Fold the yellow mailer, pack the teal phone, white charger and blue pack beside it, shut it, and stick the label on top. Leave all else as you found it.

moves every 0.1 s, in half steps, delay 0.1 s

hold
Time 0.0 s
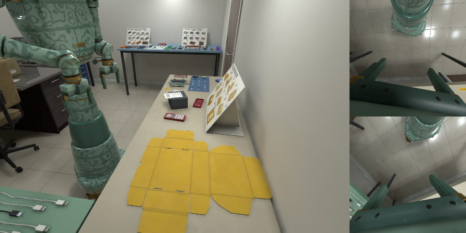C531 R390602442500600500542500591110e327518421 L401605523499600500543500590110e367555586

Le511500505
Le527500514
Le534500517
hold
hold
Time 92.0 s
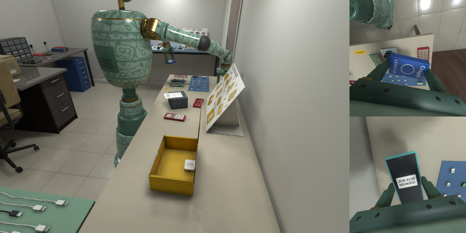C531 R593631591500600500401500490068e543547547 L490606667522596486551501586089e406550683

R459484514500484500500 L492500494
R419470529500470500500 L485502489500502500500
R403464531500466500500 L482502487
R400466532499466502500 L482502487500502500500
R402468533499466502500 L484504486
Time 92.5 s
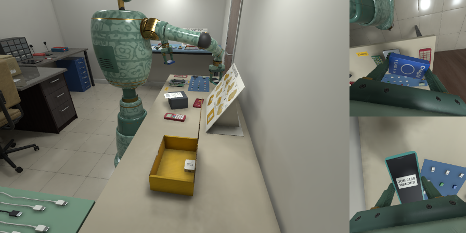C531 R577625597501600500405501469068e543542540 L487607664522596486552501586089e404550684

R404468533499466502500 L486504487500502500500
R404466533499466502500 L491502491
R402466533499466502500
R402466533501466503500
R402468533501466503500
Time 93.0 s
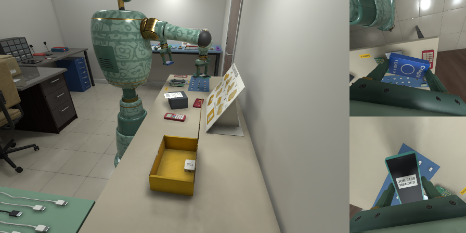C531 R550617606501600500420501441068e542539537 L485608662522596485553501585089e402551685

R404468533499466502500
R403466535499466502500
R401466534499464502500e509508544
R409470531500468500500
R445480519500480500500
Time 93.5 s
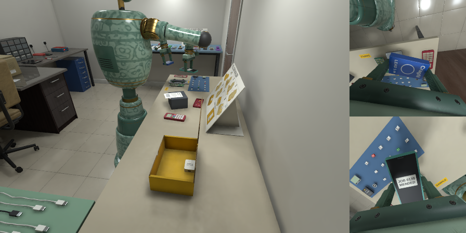C531 R524608615500600500443500418068e544542544 L485608662522596485553501585089e402551685

L498498499
R498498499
hold
hold
hold
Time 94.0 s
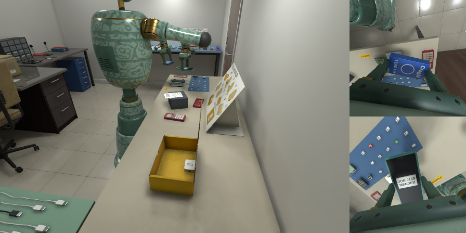C531 R520607616500600500448500415068e544542548 L485608662522596485553501585089e402551685

B498499498
B492495490
B483491479
B474487469
B468483461
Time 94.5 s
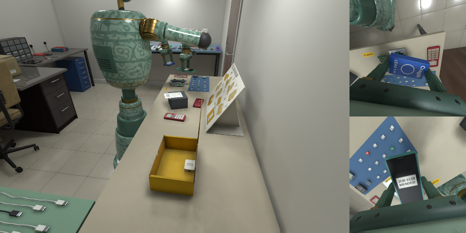C531 R521607602500600500443500418068e542542533 L489608650521596484558501582089e408551677

B464481455
B461480452
B461480453
B464481456
B469483461
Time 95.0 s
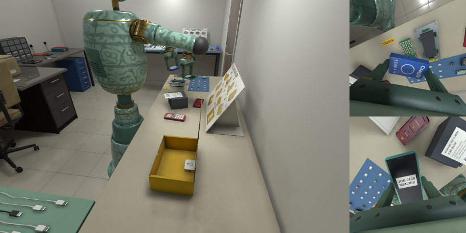C531 R521607563500600500431500428068e532542496 L497608615518596481570501572089e420551658

B475487469
B483491480
B492495490
B496496493
B493492488
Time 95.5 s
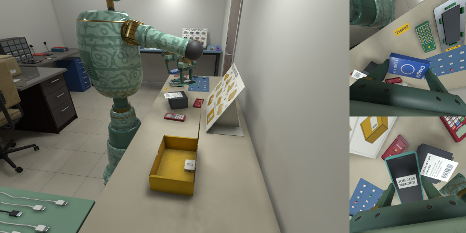C531 R519606543500600500425500434068e522542471 L499607597517596480575500566089e427551644

B487486480
B481481471
B476477464
B474474459
B472473457
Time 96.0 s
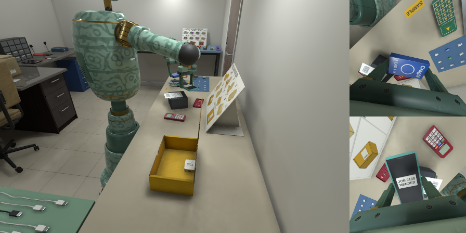C531 R518607517500600500418500442068e515542449 L504608573515596478582501557089e435551629

B471472456
B473473458
B475475462
B479479468
B484484475
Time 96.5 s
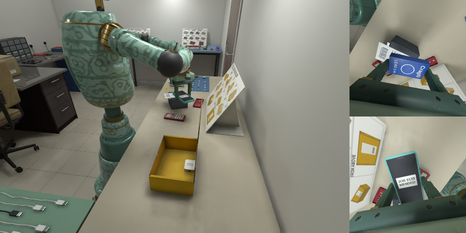C531 R511607479500600500410500456068e497542412 L506608536511596476590501544089e447551602

B490489484
B496495493
B497495494
B495490488
B492483480
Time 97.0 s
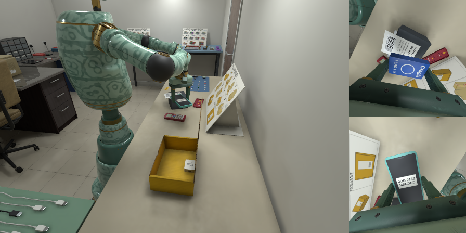C531 R508607468500600500408500460068e489542399 L506608526510596475592501539089e450551592

B488477472
B485472466
B483468461
B482466459
B482466458
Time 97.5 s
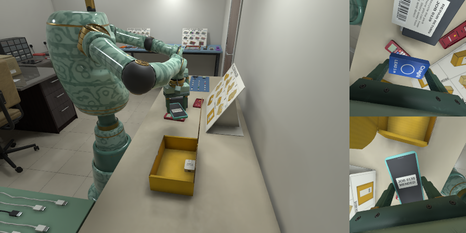C531 R501607438500600500404500472068e476542374 L506608495507596474596501528089e459551571

B482467459
B484469463
B486474468
B489479475
B493485483
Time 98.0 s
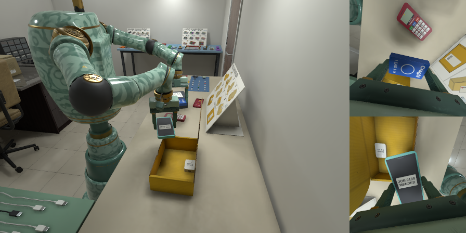C531 R489607405500600501401500486068e454542345 L502608461503596474599501514089e466551542

B497493491
B499495494
B498490489
B497482480
B495474471
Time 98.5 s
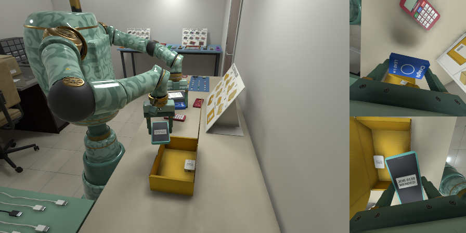C531 R486606396500600500400500490068e447543336 L501608452502596473600501509089e469551532

B494467463
B493463458
B492461455
B492460455
B493461457
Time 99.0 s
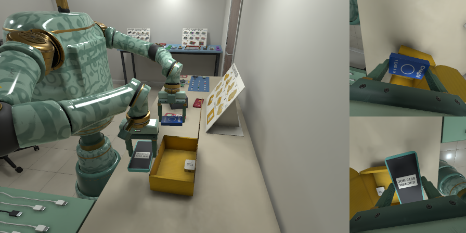C531 R470607358500600500400500507068e421542305 L495608410497596474600501492089e477551494

B493465460
B494471467
B496478476
B498487485
hold
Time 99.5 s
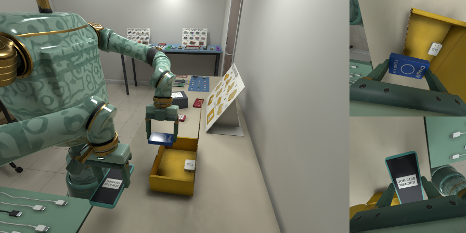C531 R457607336500600501402500518068e404542290 L487608385495596474598501482089e479551472

hold
hold
hold
hold
hold
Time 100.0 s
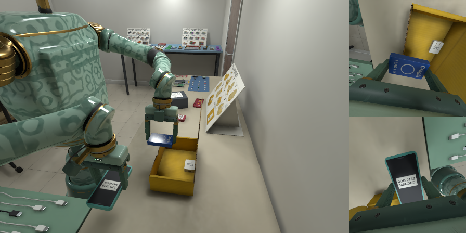C531 R457607336500600500402500518068e402542289 L487608385494596474598501481089e479551470

hold
hold
hold
L519506522
L540514547
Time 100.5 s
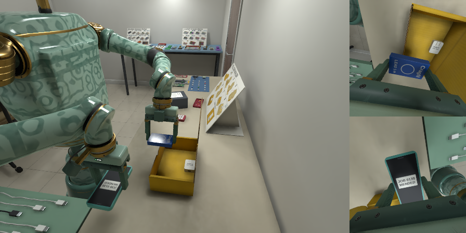C531 R457607336500600500402500518068e402542289 L488608385494596474598501481089e479551470

L546518558
L544520557
L540528553500502500500
L533532548
L520520529
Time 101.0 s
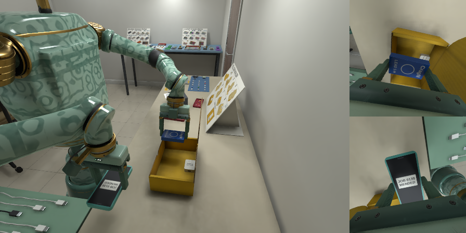C531 R457607336500600500402500518068e402542289 L500614400494596474598501480089e479554481

L506506511
hold
hold
hold
hold
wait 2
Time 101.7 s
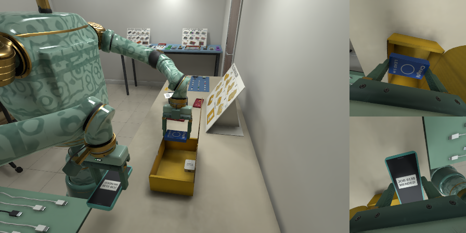C531 R457607336500600500402500518068e402542289 L502616403494596474598501481089e478556484

L499498497
hold
hold
hold
L508534497500496500500
L517566497500494500500
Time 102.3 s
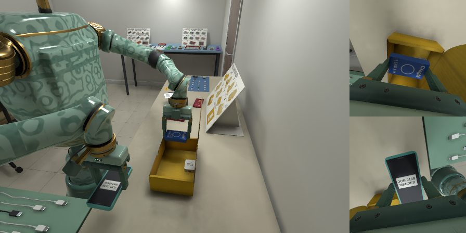C531 R457607336500600500402500518068e402542289 L502617402494596474598501481089e478556483

L513570499
L507560503499498497500
L504550506
L502540505
L501532503
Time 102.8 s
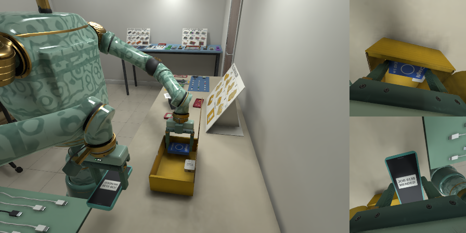C531 R457607336500600500402500518068e402542289 L505634402495596474599500483089e475564479

L499528502
L499520502
L499516502
hold
L500502500500500500512
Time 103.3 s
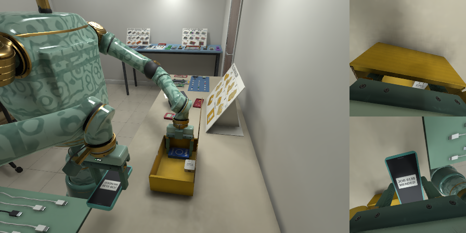C531 R457607336500600500402500518068e402542289 L505640403495596474599500484089e473567478

L500498500
hold
hold
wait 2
R528500526 L499484502
R558504552 L498466499
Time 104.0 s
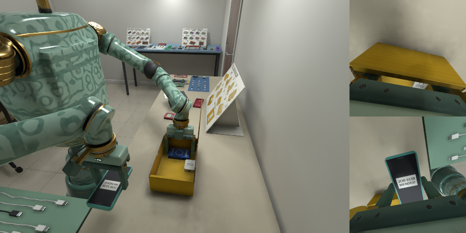C531 R458607336500600500402500518068e402542289 L505640403495596474599500483101e473568477

R571506562 L500448500
R569504562 L496434498
R564504562 L489422495
R561504565501498498500 L482420501500500500489
R559504568 L476436538497500501500
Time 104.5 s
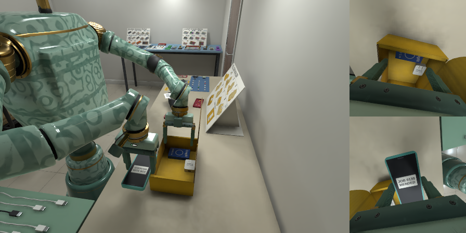C531 R476609353499600500402499518068e424549299 L503623402496596473599500484101e476561481

R558506572 L473454575494500504486e502476597
R554506575 L475462594491500505500
R552510574 L484460594492502503488
R547526567 L512454580492502503500
R541540556501498498500 L541450569490500502488
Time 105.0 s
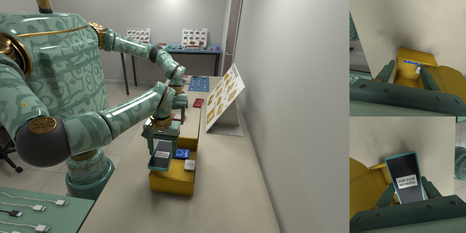C531 R491611373499600500402499517068e442553316 L498610422495594467599500483067e476554505

R525528533 L563450559490500502500
R508508512 L573450546492500503487
L578450517492500503500
L577452484490500502489
L569464450491500500500
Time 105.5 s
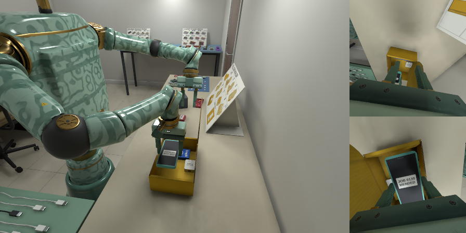C531 R496616379500600500401500516068e447557325 L517596433493591459599501483031e475548513

L555474431493500501500
L529486450496500500500
R498498499 L508496482
L499498497499498497500
hold
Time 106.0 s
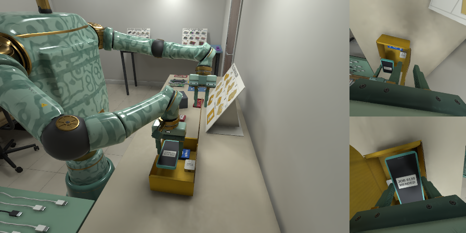C531 R496617379500600501401500516068e447557325 L527591422492589454599501483031e480546498

hold
hold
hold
hold
R498498499
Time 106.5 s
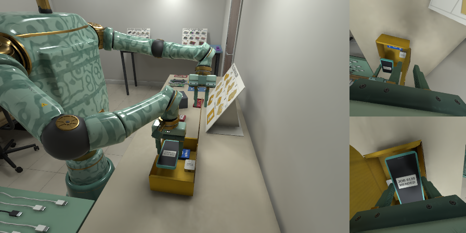C531 R496617379500600501401500516068e447557325 L527592422492589454599500484031e480546498

R496498498
hold
hold
hold
R513532506
R525564507
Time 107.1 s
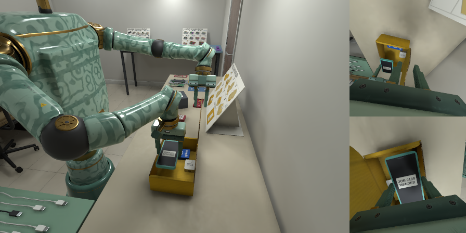C531 R495617379500600501401500517068e447557324 L527592422492589454599500484031e480546498

R516570503498500499500
R503560497
R494548493
R493538490
R494532493
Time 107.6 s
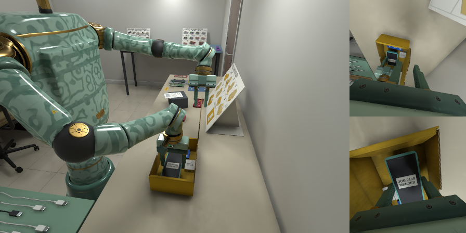C531 R499633379500600500401500516068e446565331 L527592422492589454599500484031e480546498

R497528497
R498522499
R498516499
hold
R499502502500500500510
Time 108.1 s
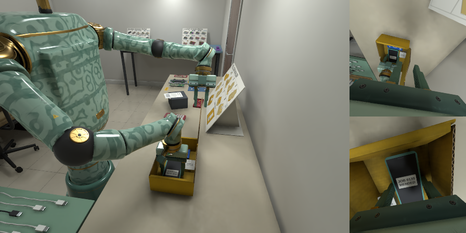C531 R498641378500600500401500517068e444569332 L527592422492589454599500484031e480546498

hold
hold
hold
hold
hold
R498484499
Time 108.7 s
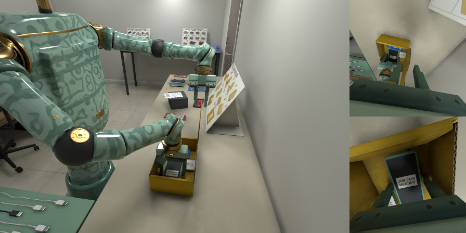C531 R498641378500600500401500517078e444569332 L527592422492589454599500484031e480546498

R500466500
R503446503
R501432507
R498422510
R493420506502500501493
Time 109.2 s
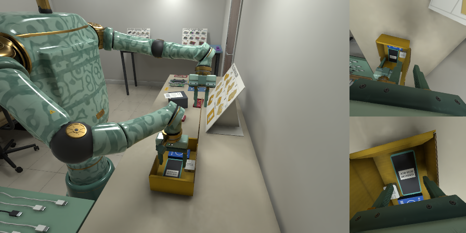C531 R498628379500600500401500517078e446564329 L527592422492589454599500484031e480546498

R490436474512500499500
R488454440523500497494
R487462422530500496500
R488462420530500496493
R488462424528502495500
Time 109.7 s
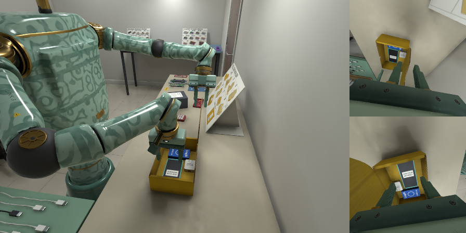C531 R496613366503598517401500517058e438557314 L527592422492589454599500484031e480546498

R488462424528500495493
R487462422530500496500
R491462422530500496493
R506462424530500496500
R523462429531500494493
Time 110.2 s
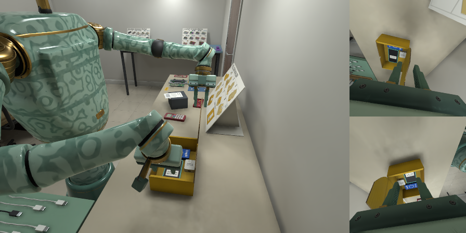C531 R493602345507589544401500517044e421554299 L527591422492589454599500484031e480546498

R544466441531502494500
R562470460531502494493
R574474492531500494500
R576480517528500495500
R548490520517500497500 L499500502
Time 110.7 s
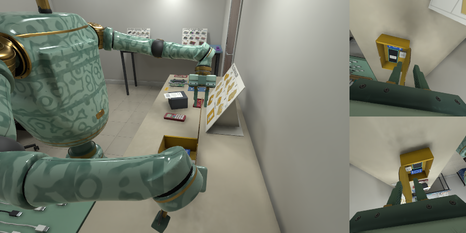C531 R511594335512570571401499517030e432554306 L527592422492589454599500484031e480546498

R516496509
hold
hold
hold
R501500503
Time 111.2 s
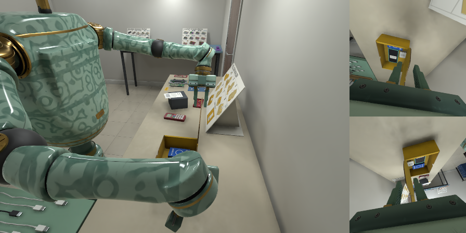C531 R513593336512568572401500517030e434554308 L527592422492589454599500484031e480546498

hold
hold
R504518520500500500497 L498522490500500500497
R509536539500500500496 L496546479
R510544546 L495556476
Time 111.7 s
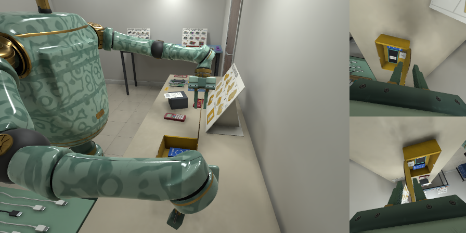C531 R513596340512568572401500517026e435555309 L527595421492589454599501483028e480547497

R510540542498500499500 L496548479
R505524524 L497530488
R500506509
hold
hold
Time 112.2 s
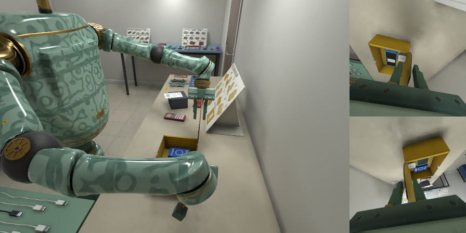C531 R515603347512569572401500517026e436559313 L526604417492589454599500484028e479552493

hold
R498498499500500500474 L500498500500500500472
hold
hold
hold
R497500501500508500500 L496498500501492498500
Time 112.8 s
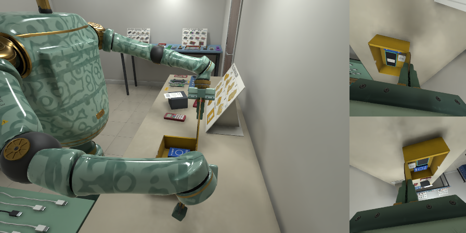C531 R515603347512569572401500517002e436559313 L527604417492589454599500484002e479552492

R492500503500524500500 L491498500501476498500
R487498505500534500500 L487498501500466500500
R485498504502536501500 L485498500500464500500
R489500506502536501500 L487500499502464501500
R488500508502536501500 L487500499502464501500
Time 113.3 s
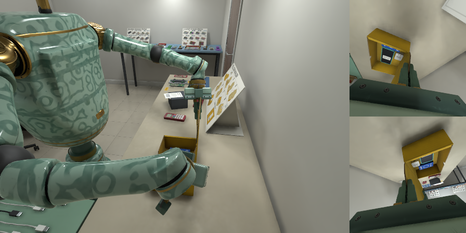C531 R513603347528569567408501538002e425561305 L524604417503589454600500506002e478552499

R488500508500536500500 L487500499502462501500
R488500508500536500500 L488500497502462501500
R490500508500536500500 L489500495502464501500
R490500508500534500500 L489500495502464501500e502490501
R489500510500534500500 L488500497500464500500e503488497
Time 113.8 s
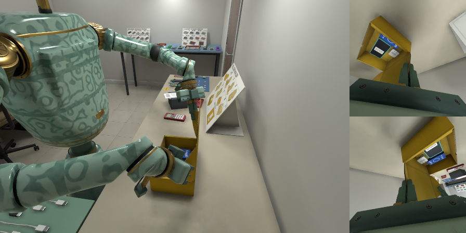C531 R511603349551568553427501569002e413561298 L521604416519589458592500540002e477552503

R488502512501534498500 L488500497501464498500e502494495
R490502513501534498500 L489500495501464498500
R491502511501534498500 L488500492500462500500
R492502512501536498500 L490500493500462500500
R492502512502536496500 L490502493501464498500
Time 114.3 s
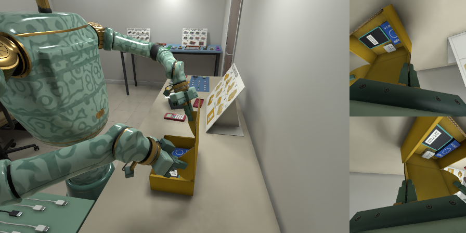C531 R508603352567567533455502589002e408562297 L518604415534588467572499570002e478551502

R494504513502534496500 L491502491499464497500
R495504511500534496500 L491502491498464499500
R495504511500534496500 L491502491499466497500
R495504511501534492500 L488502492498466495500
R494506513502534490500 L488504492497466492500
